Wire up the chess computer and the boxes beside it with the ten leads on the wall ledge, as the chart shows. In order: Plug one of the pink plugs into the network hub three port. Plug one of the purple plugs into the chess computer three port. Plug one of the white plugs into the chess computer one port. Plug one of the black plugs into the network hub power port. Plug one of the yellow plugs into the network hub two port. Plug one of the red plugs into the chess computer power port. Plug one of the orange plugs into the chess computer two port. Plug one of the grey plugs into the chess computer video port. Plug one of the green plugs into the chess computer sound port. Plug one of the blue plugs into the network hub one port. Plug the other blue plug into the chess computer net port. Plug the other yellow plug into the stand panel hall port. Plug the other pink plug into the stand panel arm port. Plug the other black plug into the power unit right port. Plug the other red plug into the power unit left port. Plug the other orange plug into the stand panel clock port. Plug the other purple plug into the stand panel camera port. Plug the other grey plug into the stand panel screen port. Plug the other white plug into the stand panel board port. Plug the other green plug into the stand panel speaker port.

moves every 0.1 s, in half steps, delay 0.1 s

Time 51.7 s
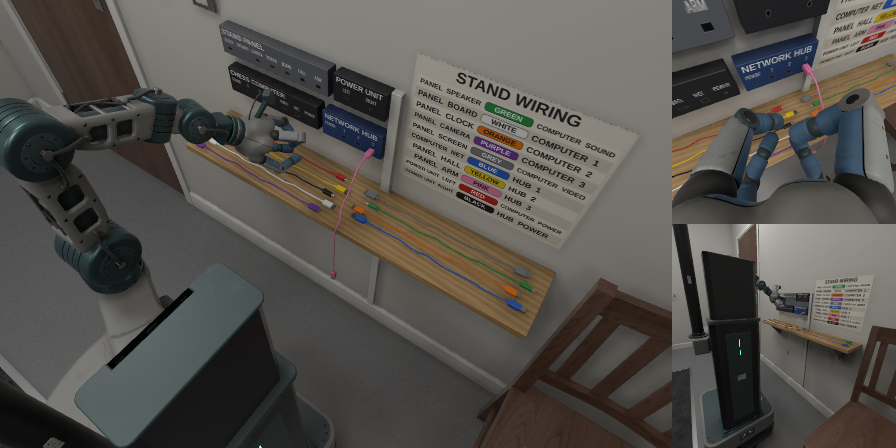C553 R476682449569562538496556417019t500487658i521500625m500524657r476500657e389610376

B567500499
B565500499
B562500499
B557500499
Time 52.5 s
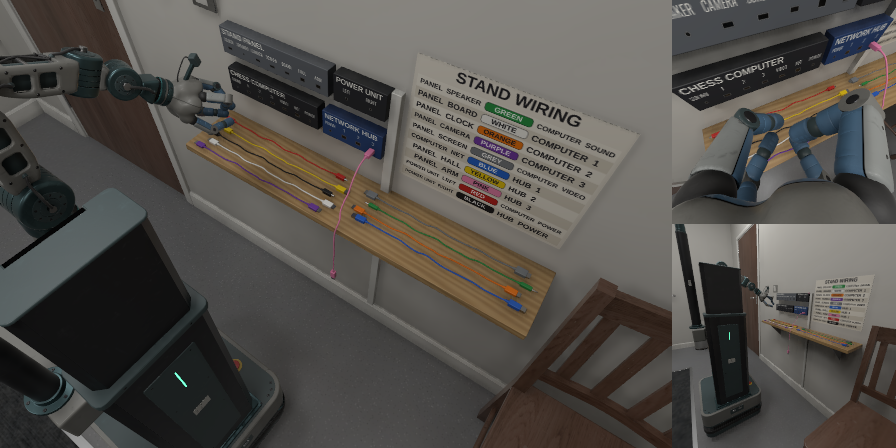C553 R432682482569561538496556417019t500487658i521500625m500524657r476500657e343610411

B522500500
B514500500
hold
hold
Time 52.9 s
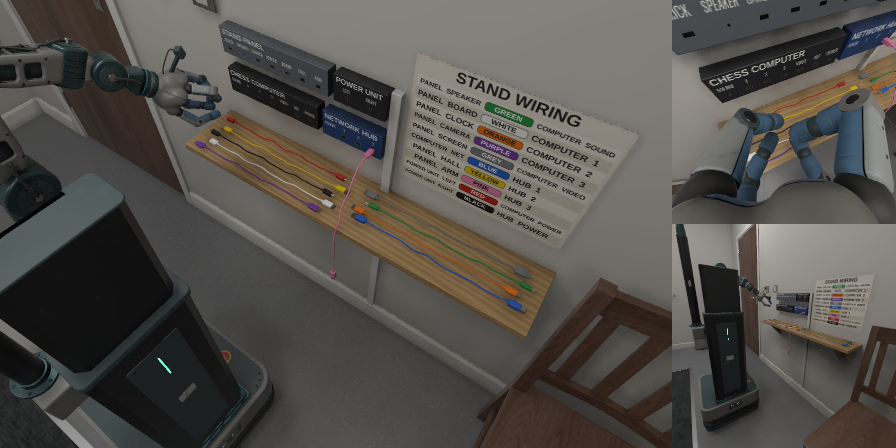C553 R426682487569561538496556417019t500487658i521500625m500524657r476500657e338610415

R503500497 B500500500
R510508494500506500500
R521518485500516500500
R544532471500528500500
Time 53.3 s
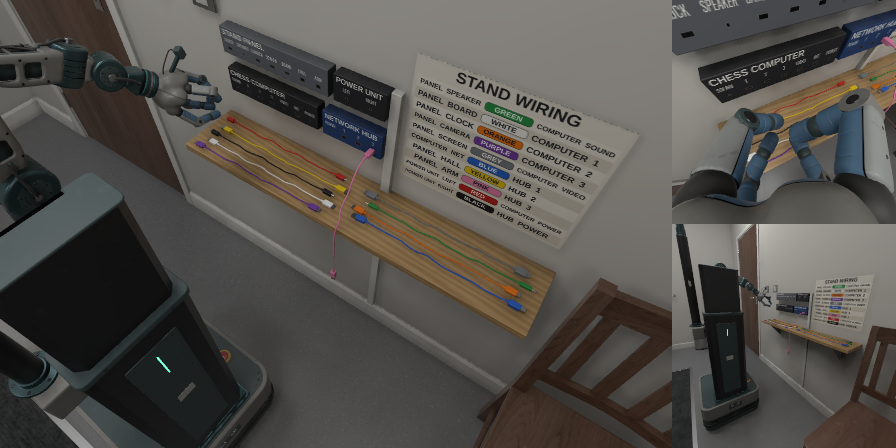C553 R427683486570562535493556417019t500487658i521500625m500524657r476500657e339610417

R560544460500540500500
R577556449500550500500
R585564442500556500500
R585562442499556498500
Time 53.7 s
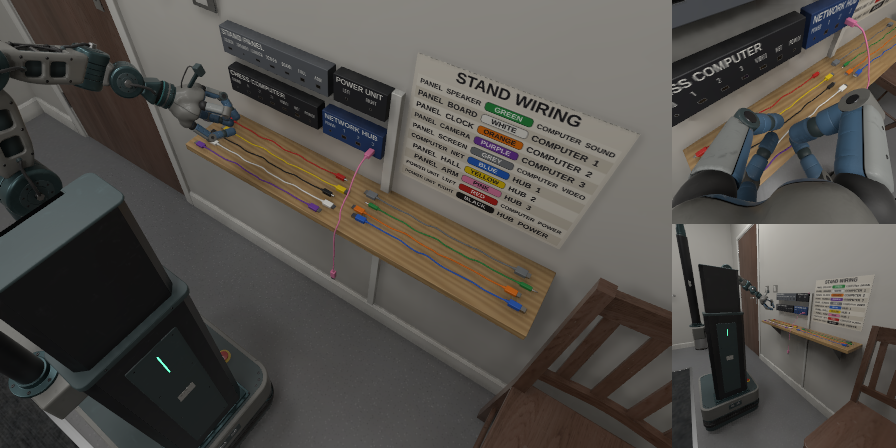C553 R441693476577562512467556424019t500487658i521500625m500524657r476500657e351613431

R583558446499554498500e563564578
R583558446499554498500e551598564
R579562442500554500500e555618550
R578562443502552499500e567616546
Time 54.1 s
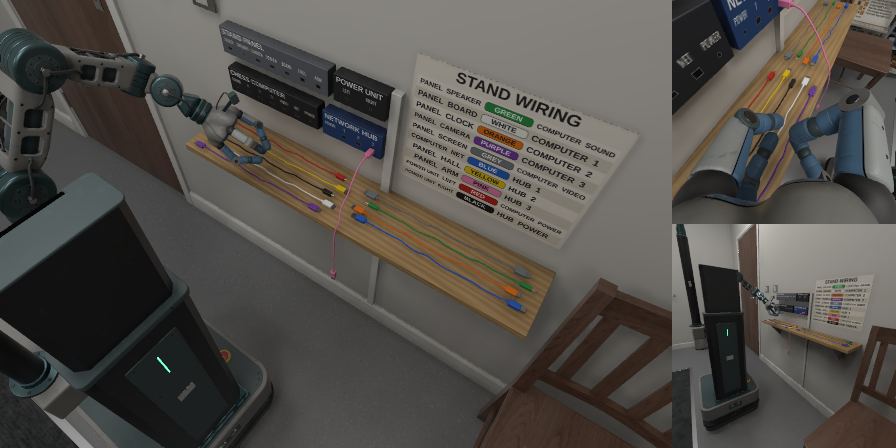C553 R459706463576562480440555442019t500487658i521500625m500524657r476500657e365631445

R574558448500548497500e574602545
R560544460499540498500e571580542
R542530473500528500500e556552529
R523518484500514500500e529532513
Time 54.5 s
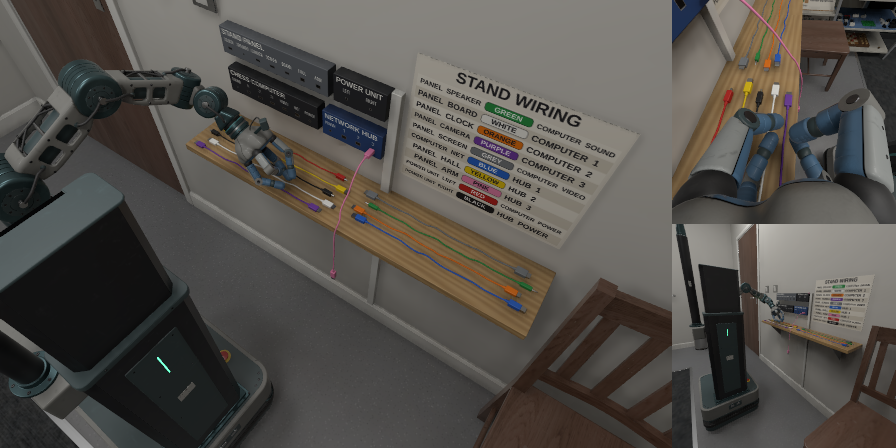C553 R472716453567562458425555463019t500487658i521500625m500524657r476500657e377646452

Re508514504
hold
R500500500
hold
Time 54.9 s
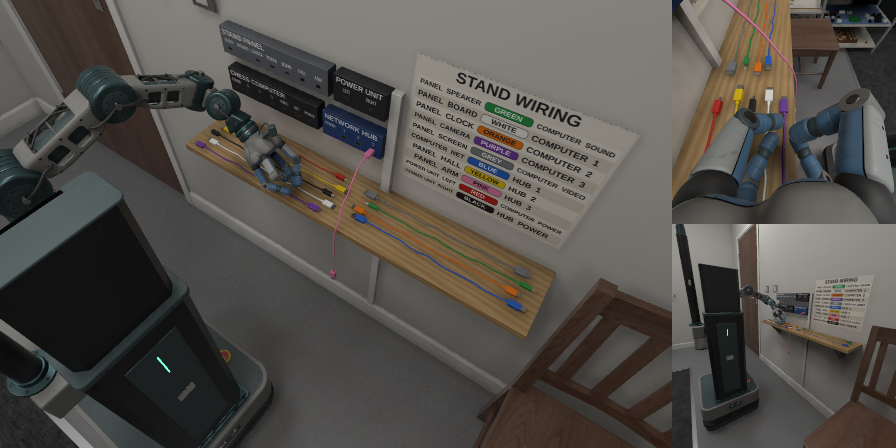C553 R475718451564562454423555468019t500487658i521500625m500524657r476500657e380650454

hold
hold
hold
Rm500502500r498500500
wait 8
R512502493501502502500
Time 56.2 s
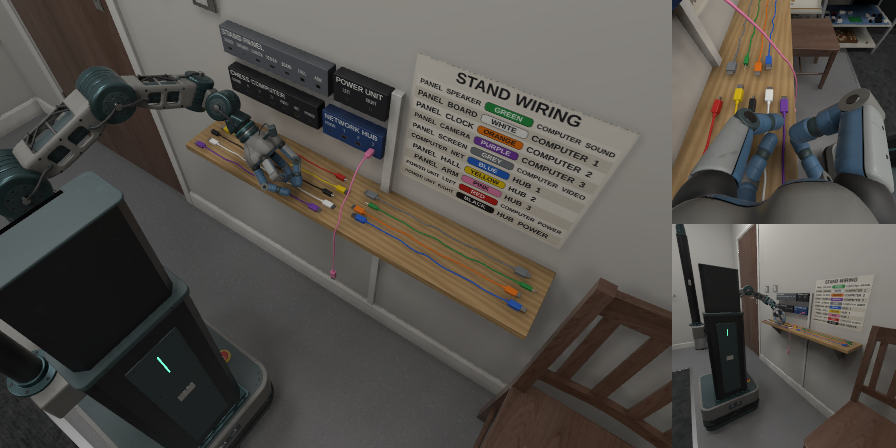C553 R475718451564562454423555468020t500487658i521500625m500526657r474500657e380650454

R524504482
R542506470504500505500
R552508462505500506500
R549514465505500506500
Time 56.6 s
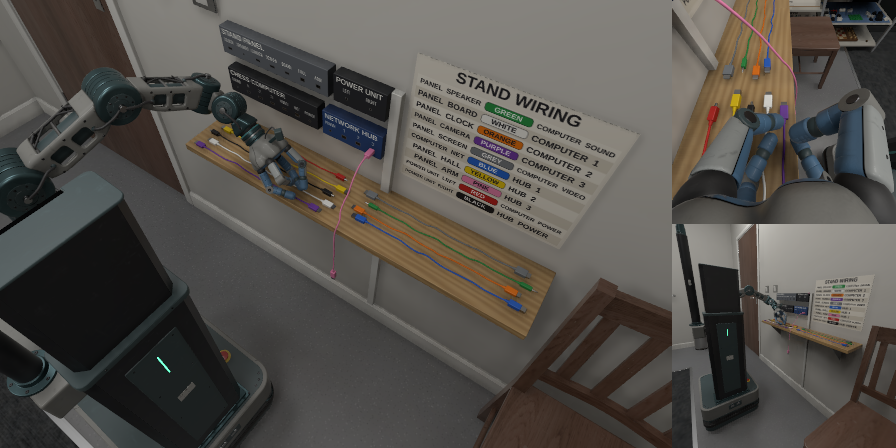C553 R481719446562564455422554469021t500487658i521500625m500526657r474500657e387650451

R536520475
R518520487499498496500
R506518495493500488500
R498514501491500486500
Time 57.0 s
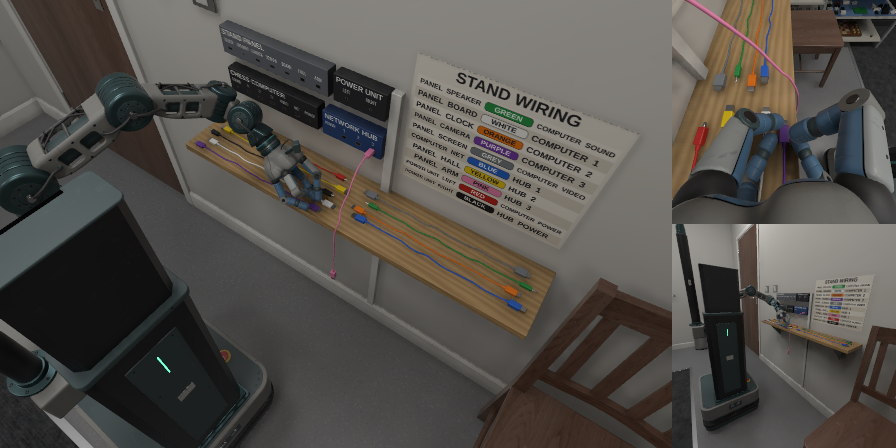C553 R488723441562564455422554469021t500487658i521500625m500526657r474500657e391654450

R498512504493500488500
R498508501494500492500
Rm500501501r499500501
Rm500503502r498500502
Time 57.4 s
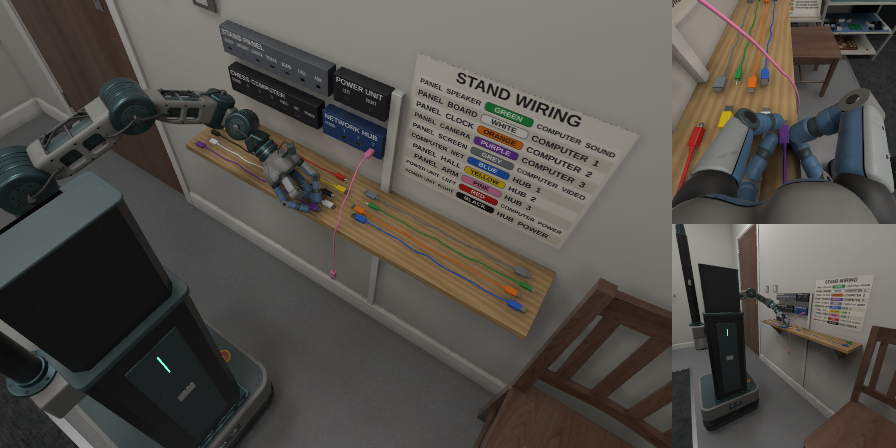C553 R488725442566557452426558467019t500487658i521500625m500525657r475500657e390657452

R499506498m500505503r496500503
Rm500507503r494500503
Rm500508503r493500502
Rm500494501r506500501
Rm500491499r508500499
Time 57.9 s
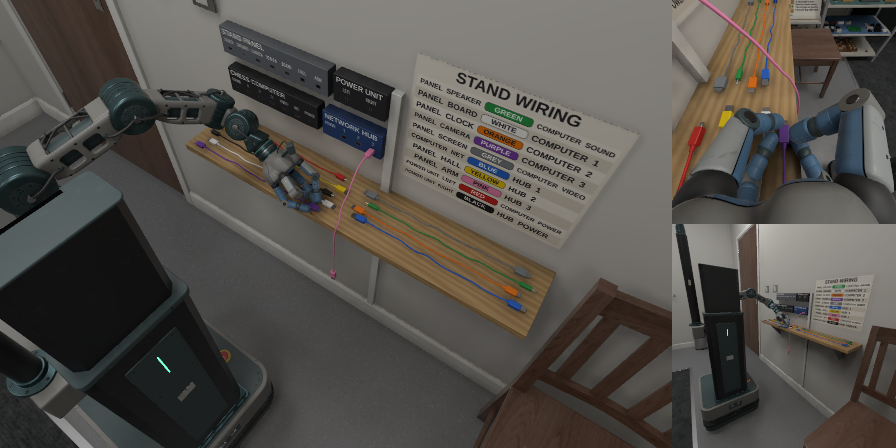C553 R487725442567557452426558467019t500487658i521500625m500524658r476500658e390657452

Rm500492498r507500499
Rm500497499r503500500
Rm499497499r502501500
Rm499497499
Rm499497499
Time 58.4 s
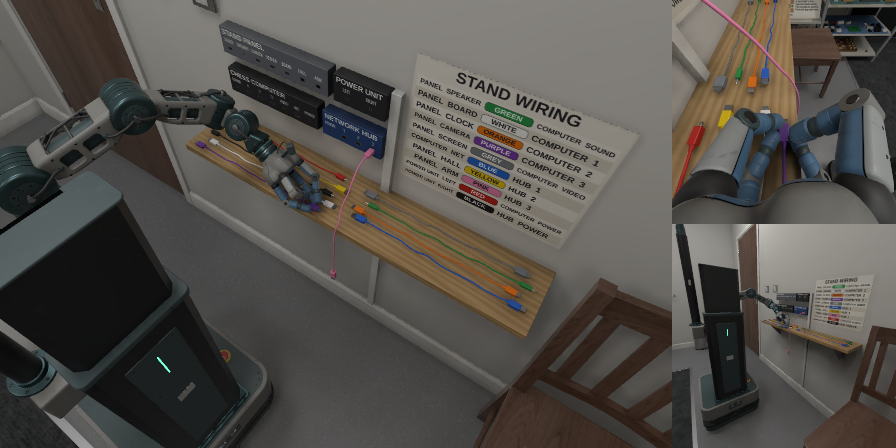C553 R487725442567557452426558466016t500487658i521500625m500522659r479500659e390657452

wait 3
R502498499
R502492499
R508482501500496500500
R517476504500490500500m500496499r504500499
R532482510500486500500r505500499
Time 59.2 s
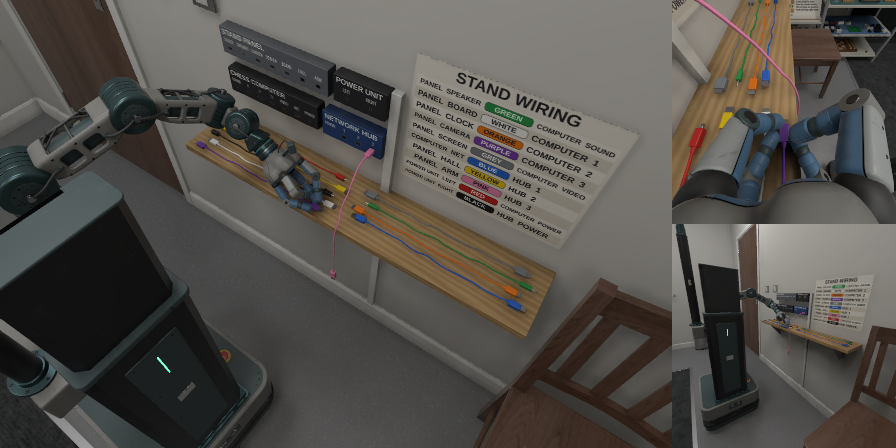C553 R489722442567557453427558465016t500487658i521500625m500522659r478500659e390655451

R540494511500482500500m500495500
R535504510500484500500r506500499
R519510505502490499500
R508510504
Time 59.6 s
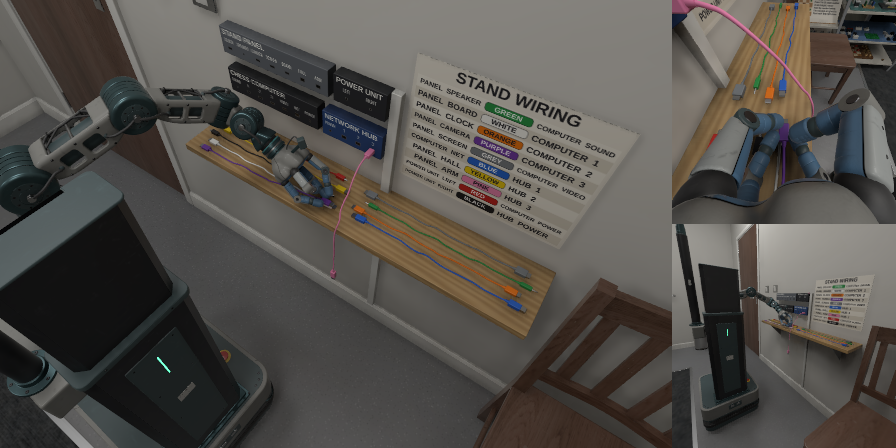C553 R496722444572557461431558457016t500487658i521500625m500522660r478500660e392655449

R501508502
hold
hold
Rm500505500r495500500
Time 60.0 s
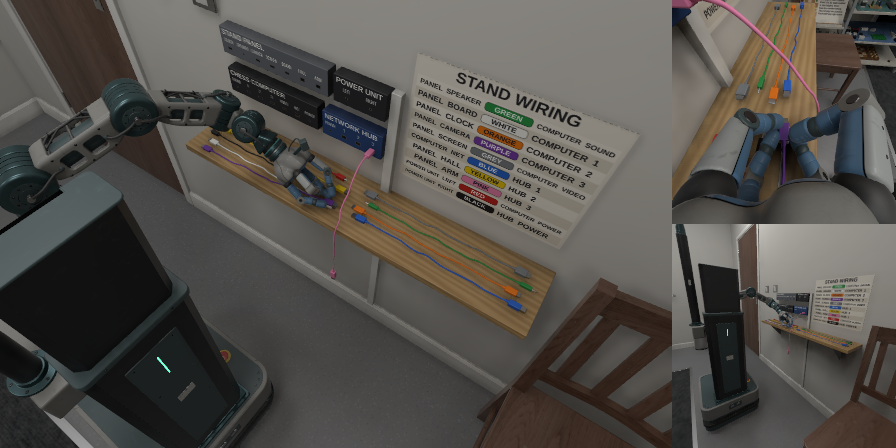C553 R497723445573557462431559457016t500487658i521500625m500522660r479500660e392655449

Rm500507500r493500500
Rm500506499
Rm500506500r492500500
Rm500501500r491500502
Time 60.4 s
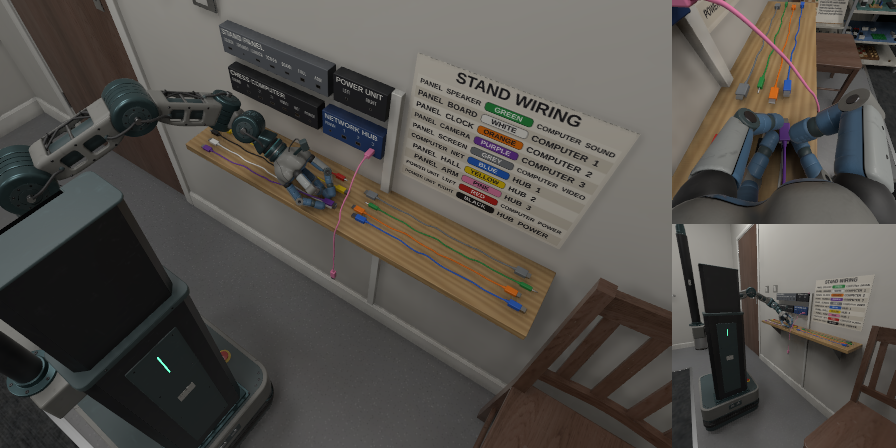C553 R497723445573557462431559457023t500487658i521500625m500528660r476500659e392655449

Rm500498501r489500503
R498504501498500501500r493500503
Rr496500502
Rr499500502
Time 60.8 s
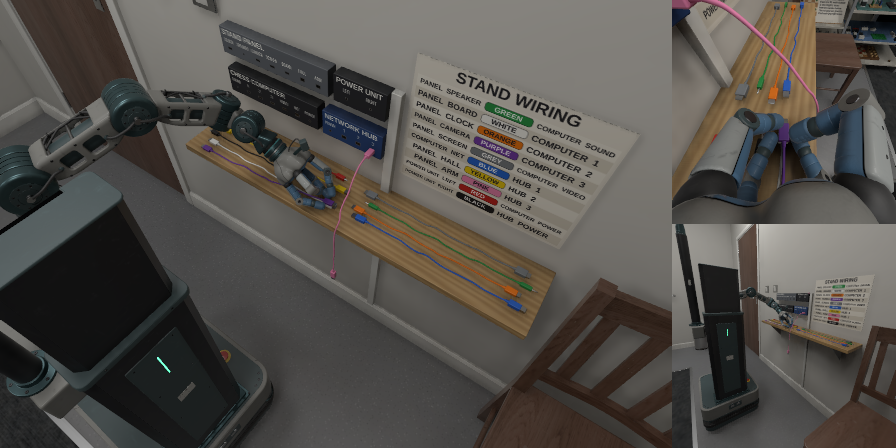C553 R497723444573557462431558457021t500487658i521500625m500527661r474500660e392655449

Rr500500502
Rr500500502
Rr497500502
Rr495500501
Rr493500501
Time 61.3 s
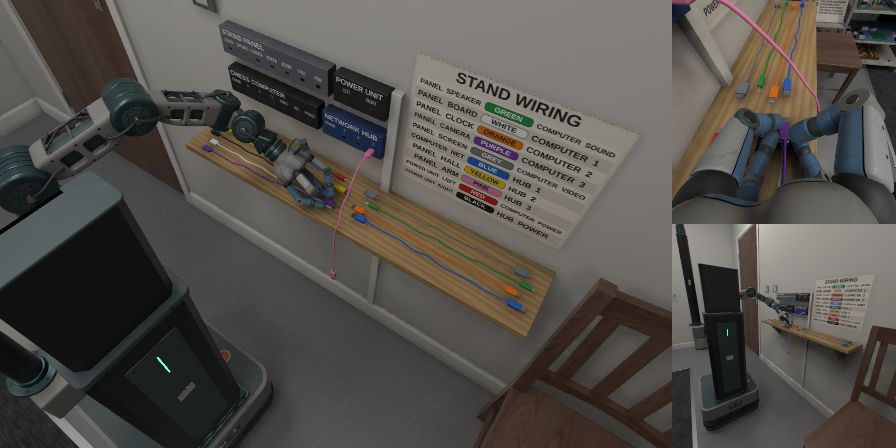C553 R496723445573557462431558456021t500487658i521500625m500526661r477500661e392655449

Rr493500500
Rr494500499
Rr494500499
Rr493500501
R498502501501500502500r494500502
R497502503503500503500r499500502
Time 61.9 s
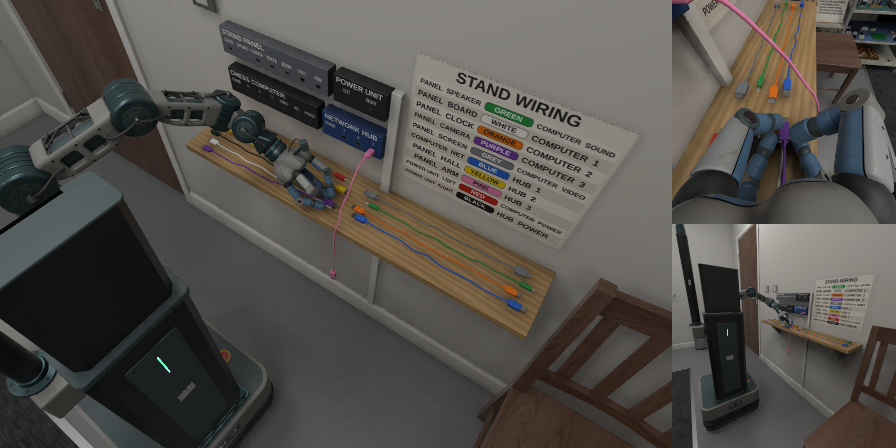C553 R496723445572557462431558457021t500487658i521500625m500526661r472500659e392655449

R493502504502500506500r503500501
R490502503504500507500r504500501
R491502502504500507500r505500500
R493502501m500500499r501500499
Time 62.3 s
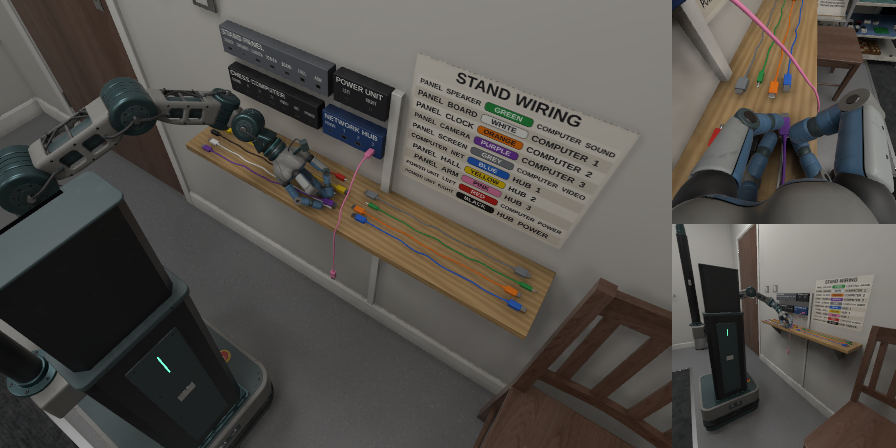C553 R495724446570561463429556458021t500487658i521500625m500526661r474500661e392653449

Rm500502499r496500499
R498500501501500502500m500505499
Rm500503499r497500499
Rm500501498r496500499
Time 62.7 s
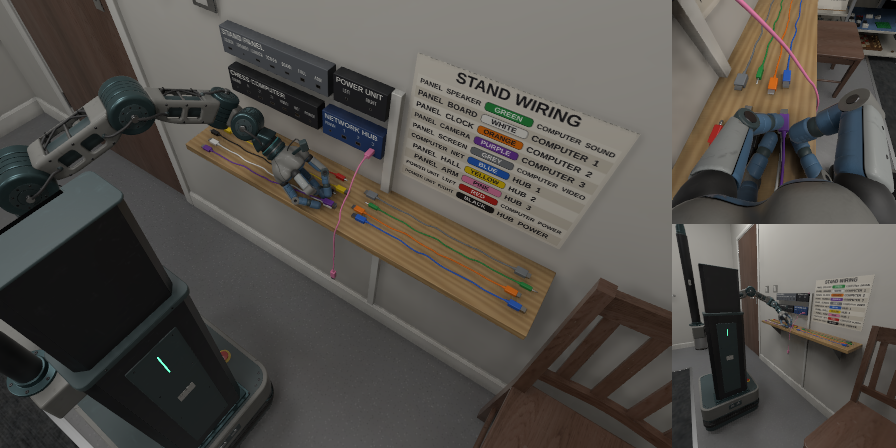C553 R494724446569563464428555458022t500487658i521500625m500528659r473500660e392653448

Rm500492497r506500497
Rm500491499r512500497
Rm500493500
Rm500495500
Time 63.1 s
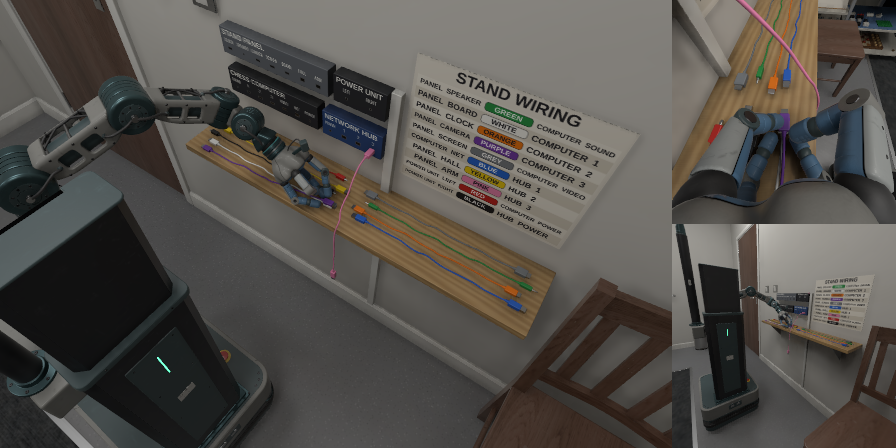C553 R494724446569563464428555458017t500487658i521500625m500523657r477500658e392653448

Rr503500499
hold
hold
hold
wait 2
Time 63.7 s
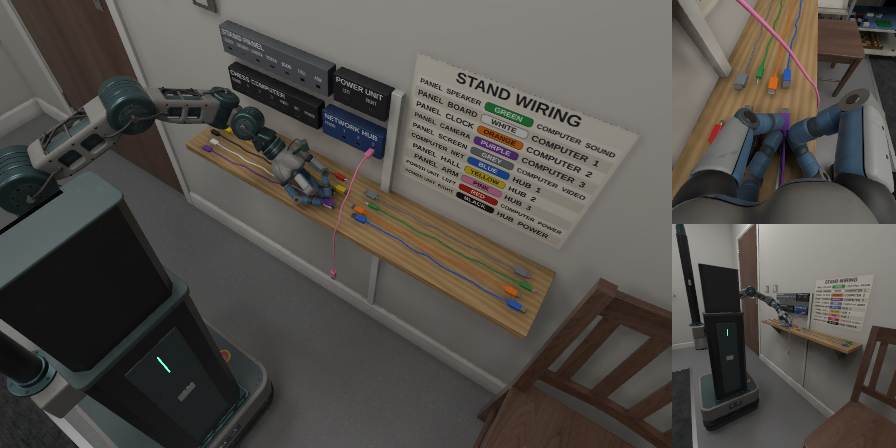C553 R494724446569563464428555458013t500487658i521500625m500518657r484500656e392653448

R500506500
R500510500
hold
hold
hold
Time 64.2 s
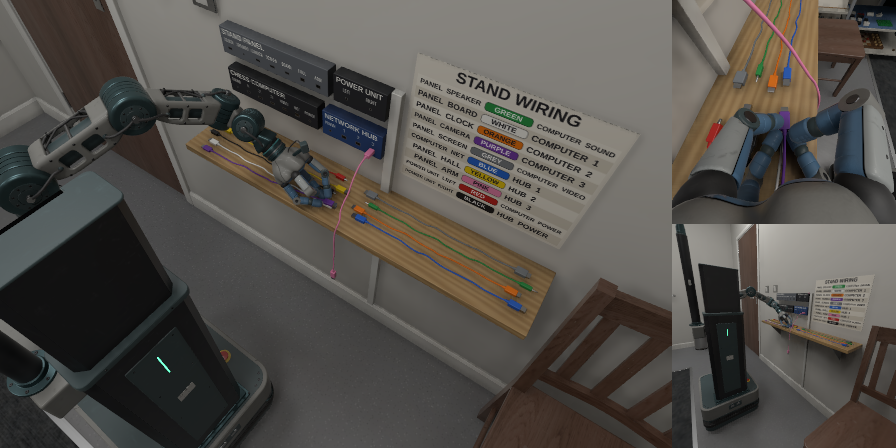C553 R494725446569563464428555458013t500487658i521500625m500518657r484500656e392653448

Rm500494500r506500500
hold
Rm500494500r506500500
Rm500494500r506500500
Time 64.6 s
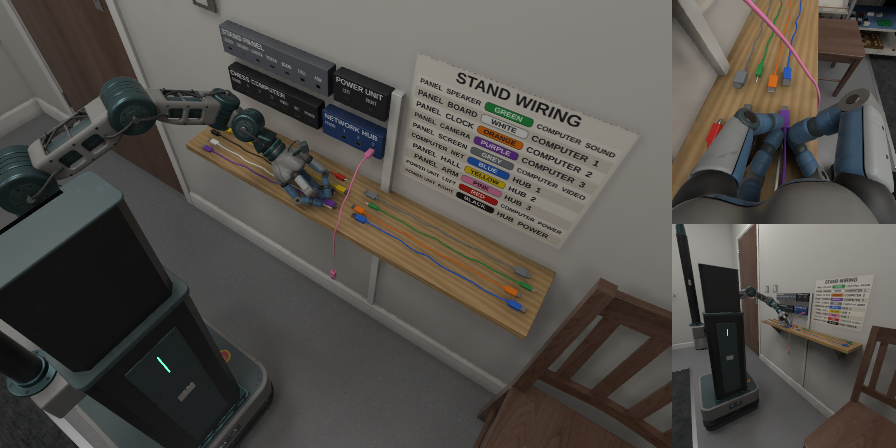C553 R494725446569563464428555458011t500487658i521500625m500516659r486500657e392653448

hold
Rm500492498
Rr509500497
Rr510500496
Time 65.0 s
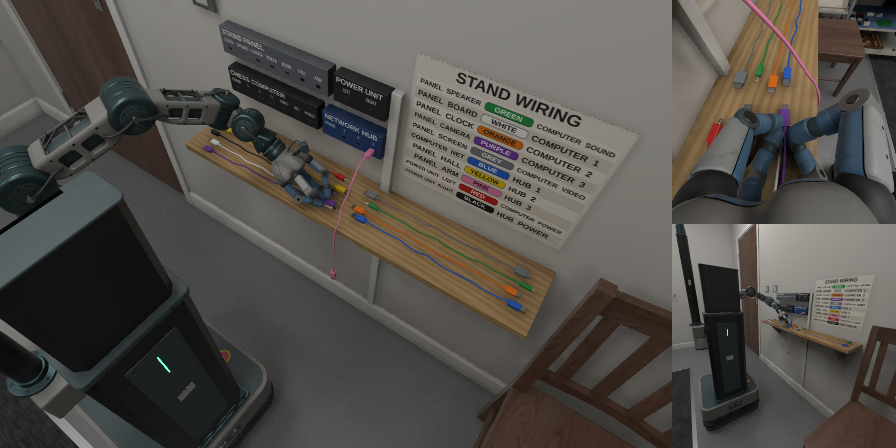C553 R494725446569563464428555458010t500487658i521500625m500515660r487500659e392653448

hold
hold
R500488497499496498500
R499470498499490498500
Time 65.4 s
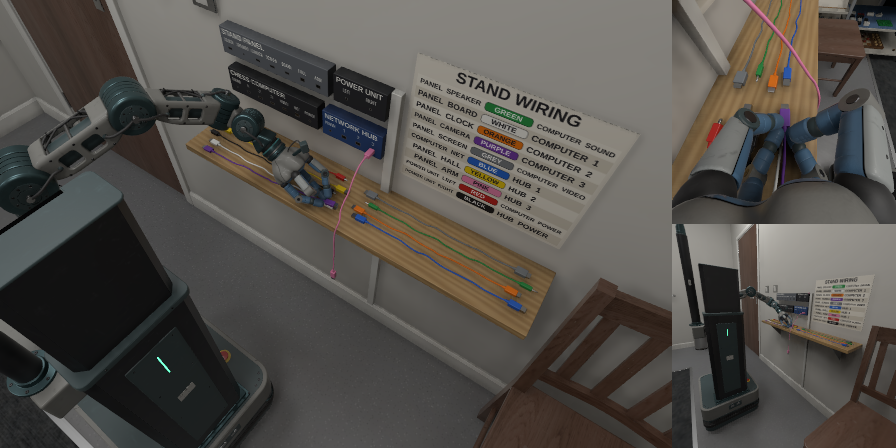C553 R494725446569563464428555458010t500487658i521500625m500515660r487500659e392653448

R499444498499484498500
R499422498500476497500
R499400498499470496500
R499384498499466496500
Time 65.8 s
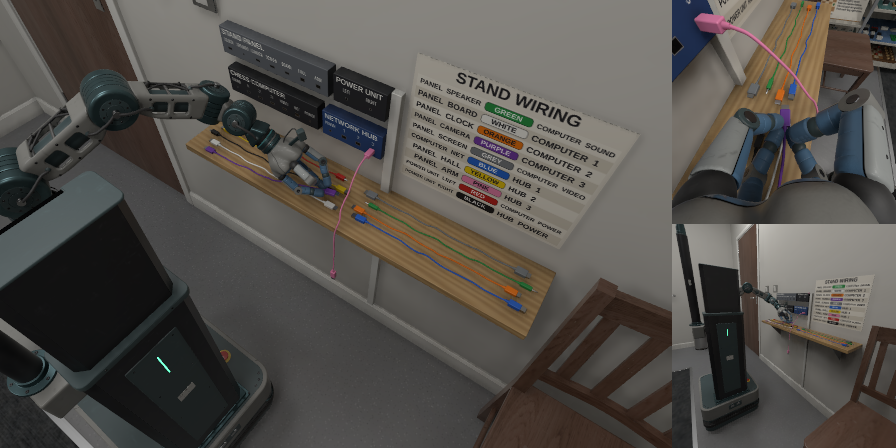C553 R494709446576561476438556446010t500487658i521500625m500515660r487500659e384642440

R499378498499464496500
R499376496499464496500
R499376496501462494500
R499376498501460494500
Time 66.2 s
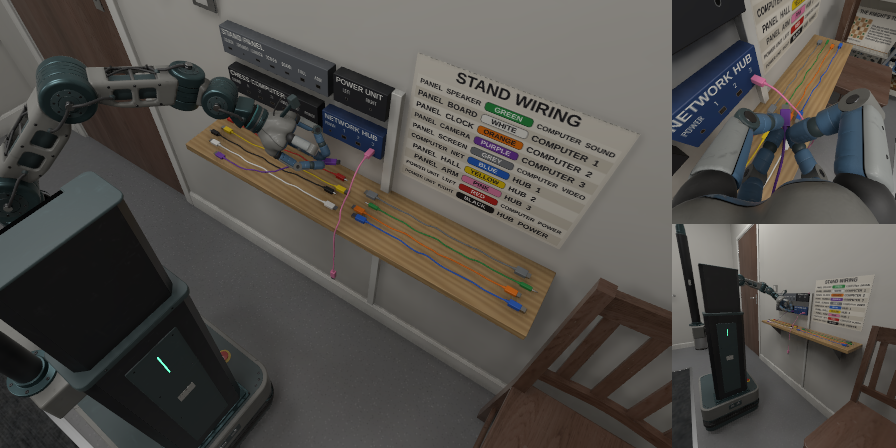C553 R494682446582558497457558431010t500487658i521500625m500515660r487500659e374627428

R499376498501460494500
R494380499502460496500
R482390510502460496500
R468398521503460495500
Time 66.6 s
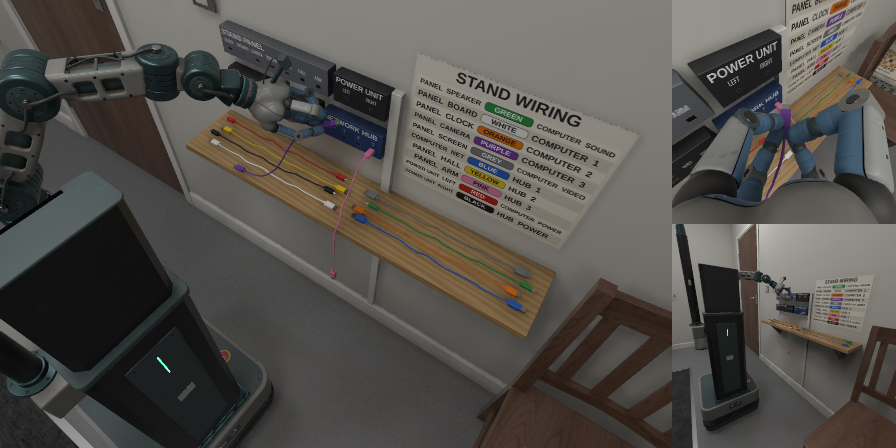C553 R492657447581554521481559422010t500487658i521500625m500515661r487500659e368619418

R451414535503462495500
R439428543503466497500
R435442549503470497500
R433452551503472497500
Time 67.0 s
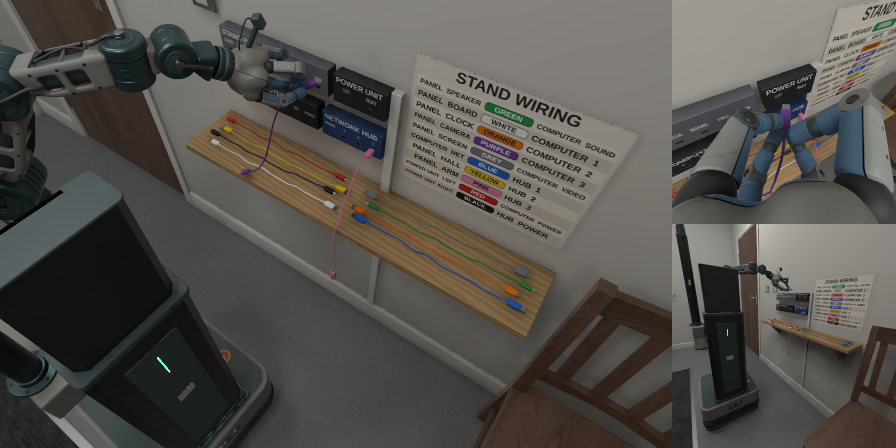C553 R480640456576551541503561420010t500487658i521500625m500515661r487500659e361614414

R433462551503474497500
R435468549502476499500e472486500
R436474551503476500500e476486502
R437478553503474500500
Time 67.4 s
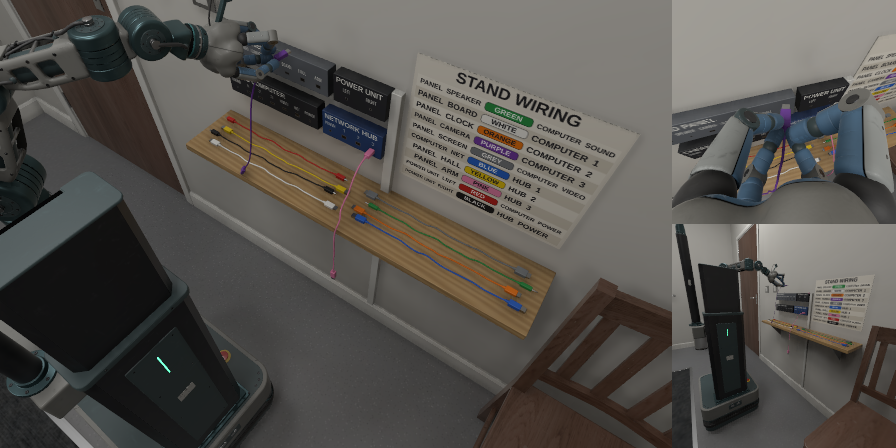C553 R465633468568549555518561423010t500487658i521500625m500515661r487500659e354612414

R435480549504474499500
R435484549503474497500
R441490544502478499500
R451494538503480500500
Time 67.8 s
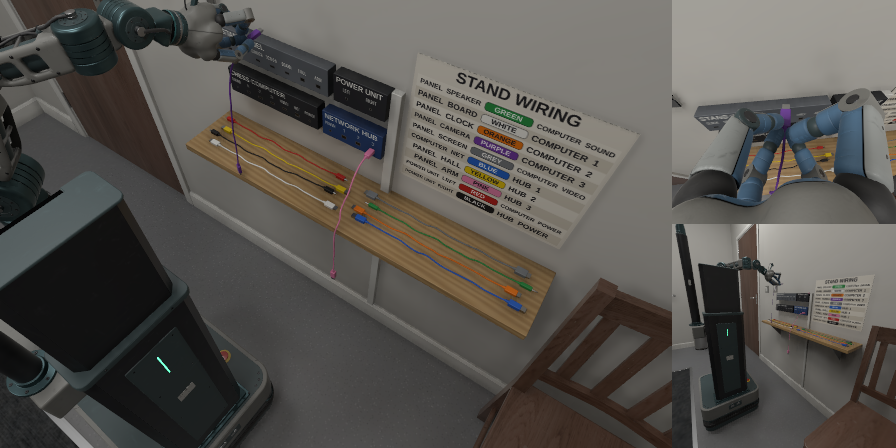C553 R453629477559547566532562428010t500487658i521500625m500515661r487500659e351611413

R465496527503484500500
R480494517502490499500
R488480507
R493464501
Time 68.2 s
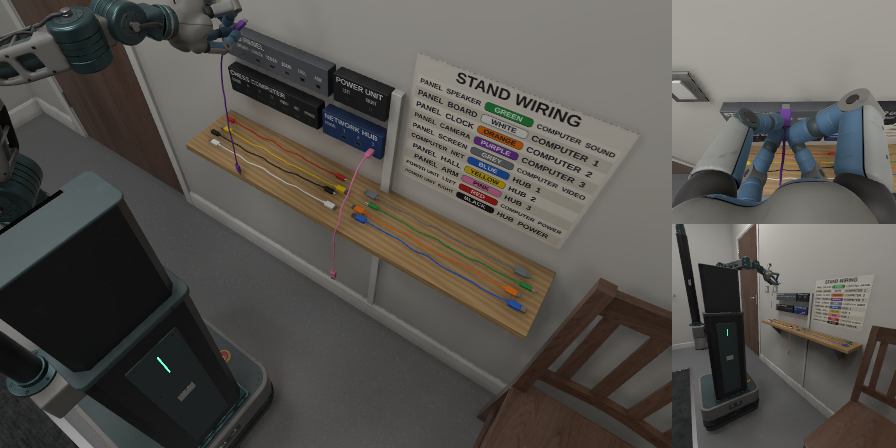C553 R446627483553545572539563432010t500487658i521500625m500515661r487500659e349610413

R493464488
R486474480
R478484474
R476496471e480494498
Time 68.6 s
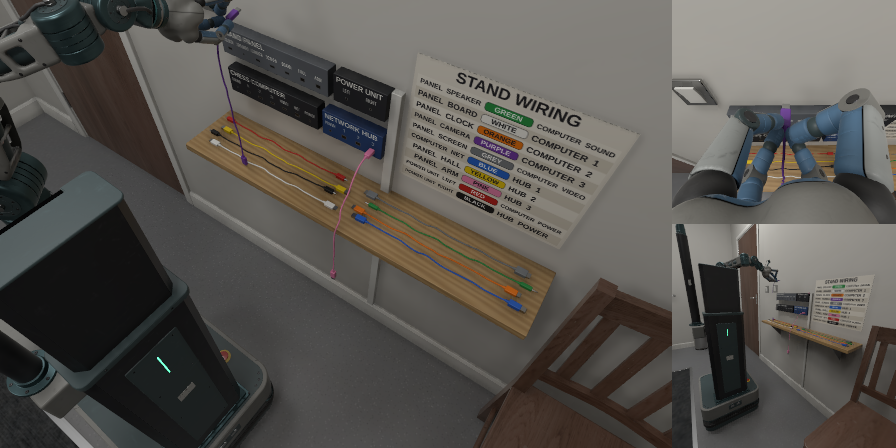C553 R443621479553545572538563432010t500487658i521500625m500515661r487500659e347610412

R476500468e477494504
R476500468e477494506
R474500469e480494507
R476500468e482496510
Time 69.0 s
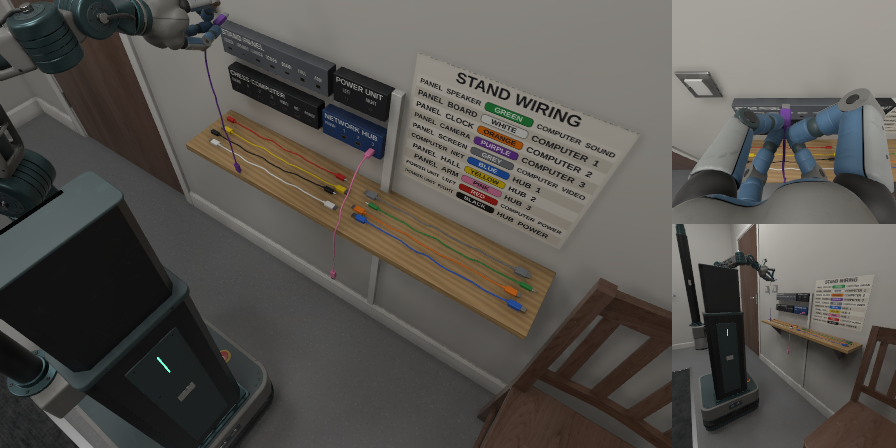C553 R437621472553545572539563433010t500487658i521500625m500515661r487500659e342608413

R476502468
R476504468
R476514471497498503500
R481530477
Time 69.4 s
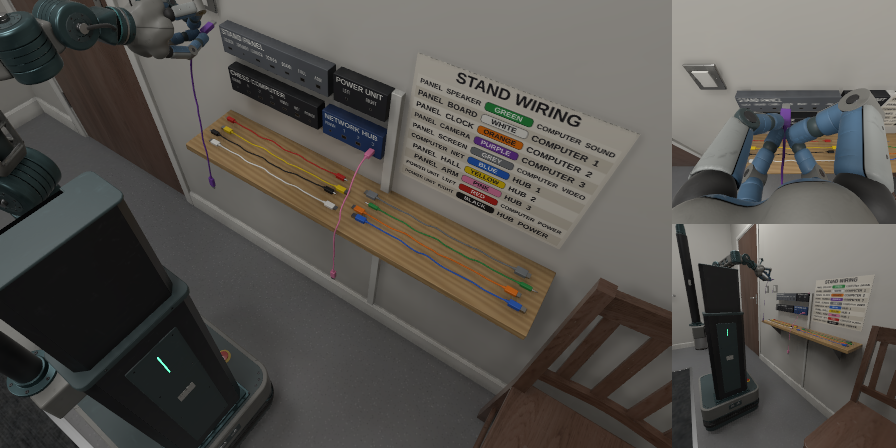C553 R432621466553545572539563433010t500487658i521500625m500515661r487500659e338608414

R495558494495500504500
R507582512493500504500e490500513
R521604532490500506500e503500513
R530618542488500507500
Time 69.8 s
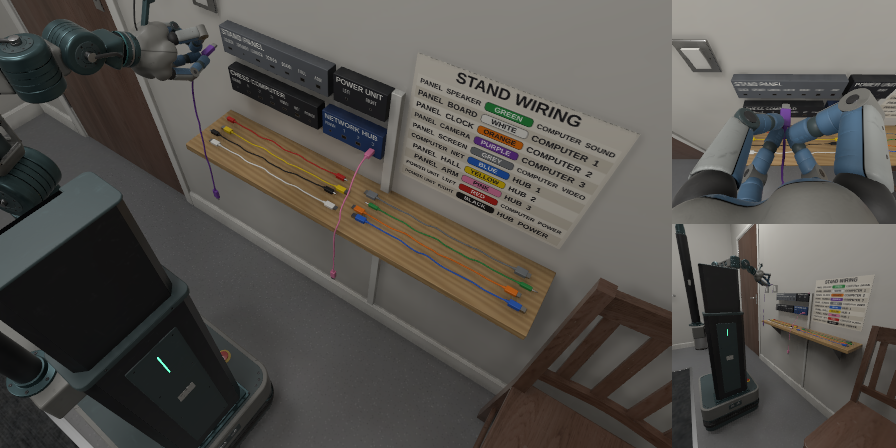C553 R433639467551550570537561430010t500487658i521500625m500515661r487500659e335608415

R530622545487500506500
R531624547488500505500
R533626548488500505500
R534624547488502505500
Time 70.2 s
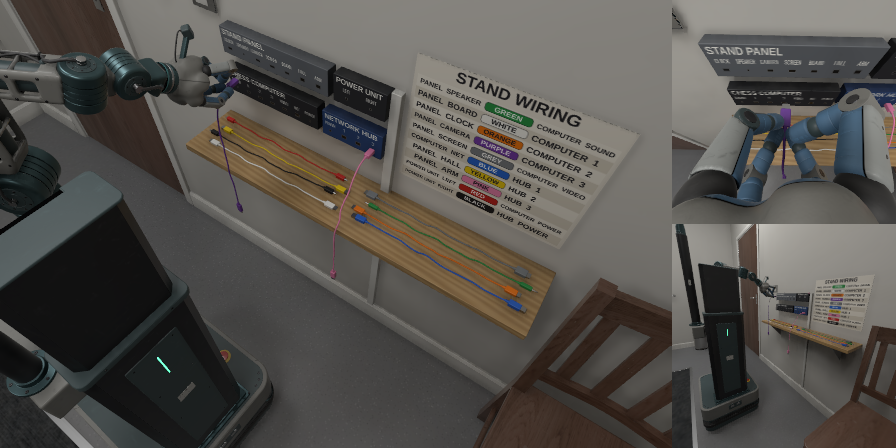C553 R440666477548558566535556425010t500487658i521500625m500515661r487500659e345608415

R533616548488502505500
R533604548490500503500
R533580546493500504500
R529556541
